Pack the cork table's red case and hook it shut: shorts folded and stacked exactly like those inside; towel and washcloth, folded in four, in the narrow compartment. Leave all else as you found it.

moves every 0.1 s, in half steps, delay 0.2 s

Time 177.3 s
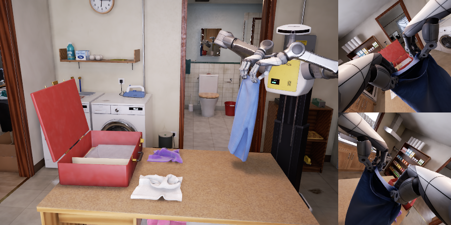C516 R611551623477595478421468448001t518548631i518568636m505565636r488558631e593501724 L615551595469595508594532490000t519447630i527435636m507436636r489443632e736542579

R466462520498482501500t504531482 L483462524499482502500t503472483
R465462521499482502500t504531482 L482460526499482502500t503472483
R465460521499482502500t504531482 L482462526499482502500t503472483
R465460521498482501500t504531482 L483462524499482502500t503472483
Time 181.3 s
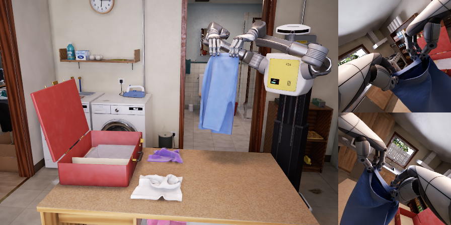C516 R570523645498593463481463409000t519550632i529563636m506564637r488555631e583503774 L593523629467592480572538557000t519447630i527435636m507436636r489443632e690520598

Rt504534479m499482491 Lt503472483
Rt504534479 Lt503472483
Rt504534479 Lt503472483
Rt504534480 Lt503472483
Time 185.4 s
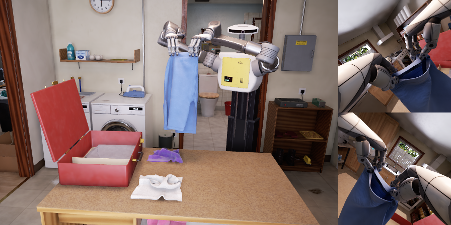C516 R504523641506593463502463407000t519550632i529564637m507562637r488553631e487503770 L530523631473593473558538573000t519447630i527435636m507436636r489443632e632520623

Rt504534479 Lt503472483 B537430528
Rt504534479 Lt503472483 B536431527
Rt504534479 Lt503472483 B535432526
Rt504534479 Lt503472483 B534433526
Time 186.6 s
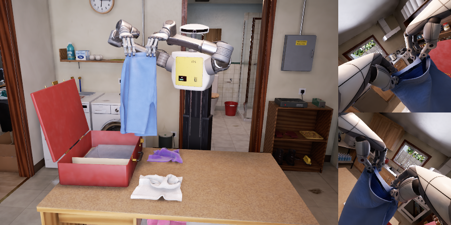C516 R445524624514593465521463410000t519550632i529564637m507562637r488553631e402502746 L472524619479593468541538583000t519447630i527435636m507436636r489443632e574520633

Rt504534479 Lt503472483 B520462515
Rt504534479i491472487 Lt503472483 B517466513
Rt504534479 Lt503472483 B514471511
Rt504534480 Lt503472483 B512476510
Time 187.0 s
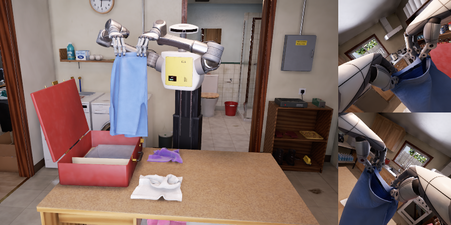C516 R433523618516593466525463411000t519551632i529564637m507562637r488553631e385502739 L461523615480592467537538585000t519447630i527435636m507436636r489443632e562520634

Rt504534480 Lt503472483 B510481508
Rt504534479 Lt503472483 B507486506
Rt504534479 Lt503472483 B504491503
Rt504534479 Lt503472483
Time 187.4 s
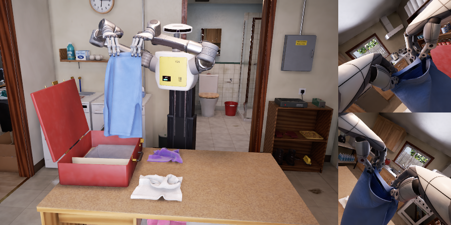C516 R428523616516593466528463411000t519551632i528564637m507563637r488553631e376502735 L456523613481592467535538586000t519447630i527435636m507436636r489443632e556520634

Rt504534479 Lt503472483
Rt504534479 Lt503472483
Rt504534479 Lt503472483
Rt504534479 Lt503472483
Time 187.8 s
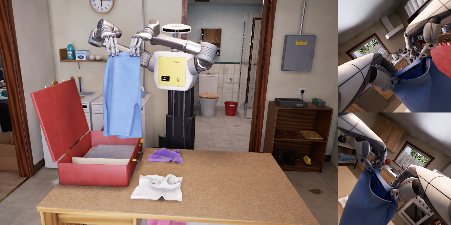C516 R427523615516593466528463411000t519551632i528564637m507563637r488553631e375502734 L455523612481592467535538586000t519447630i527435636m507436636r489443632e555520634

Rt504534479 Lt503472483
Rt504534479 Lt503472483
Rt504534479 Lt503472483
Rt504534479 Lt503472483
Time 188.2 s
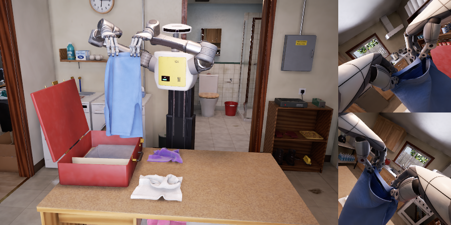C516 R427523615516593466528463411000t519551632i528564637m507563637r488553631e375503734 L455523612481592467535538586000t519447630i527435636m507436636r489443632e555520634

Rt504534479 Lt503472483
Rt504534479 Lt503472483
Rt504534479 Lt503472483
Rt504534479 Lt503472483
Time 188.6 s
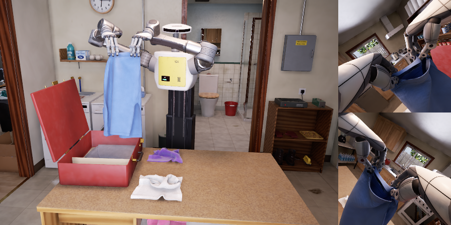C516 R427523615516593466528463411000t519551632i528564637m507563637r488553631e375502735 L455523612481592467535538586000t519447630i527435636m507436636r489443632e555520634

Rt504534479 Lt503472483
Rt504534479 Lt503472483
Rt504534479 Lt503472483
Rt504534479 Lt503472483
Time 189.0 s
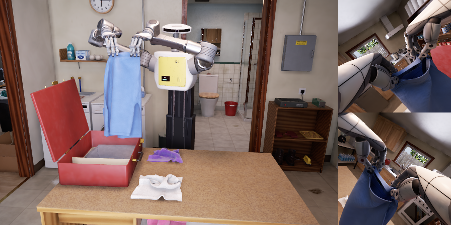C516 R427523615516593466528463411000t519551632i528564637m507563637r488553631e375502734 L455523612481592467535538586000t519447630i527435636m507436636r489443632e555520634

Rt504534479 Lt503472483
Rt504534479 Lt503472483
Rt504534479 Lt503472483
Rt504534479 Lt503472483
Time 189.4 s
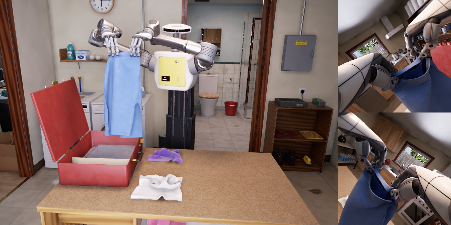C516 R427523615516593466528463411000t519551632i528564637m507563637r488553631e375502734 L455523612481592467535538586000t519447630i527435636m507436636r489443632e555520634

Rt504534479 Lt503472483
Rt504534479 Lt503472483
Rt504534479 Lt503472483
Rt504534479 Lt503472483
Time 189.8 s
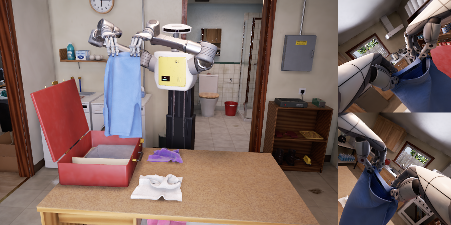C516 R427523615516593466528463411000t519551632i528564637m507563637r488553631e375502734 L455523612481592467535538586000t519447630i527435636m507436636r489443632e555520634

Rt504534479 Lt503472483
Rt504534479 Lt503472483
Rt504534479 Lt503472483
Rt504534479 Lt503472483
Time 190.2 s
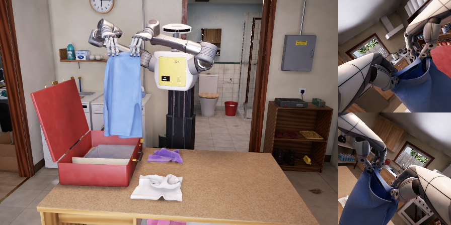C516 R427523615516593466528463411000t519551632i528564637m507563637r488553631e375502734 L455523612481592467535538586000t519447630i527435636m507436636r489443632e555520634

Rt504534479m499482491 Lt503472483
Rt504534479 Lt503472483
Rt504534479 Lt503472483
R503498503t504534480 L503498503t503472483
R493500504502500501500t504534480 L493500504t503472483
R480502505t504534479 L480502505502500499500t503472483
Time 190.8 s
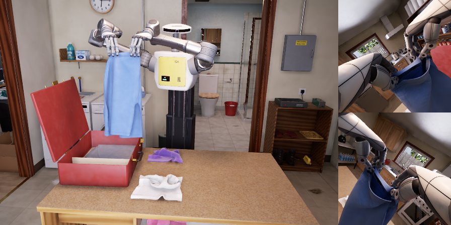C516 R427523615516593466528463411000t519551632i528564637m507563638r488553631e375503734 L455523612481592467535538586000t519447630i527435636m507436636r489443632e555520634

R471502507504500501500t504534479 L472504505504500499500t503472483
R467504507t504534479 L467504505504500499500t503472483
R469502506503500503500t504534479 L469504506502500499500t503472483
R471502507503500503500t504534479 L471504507502502499500t503472483
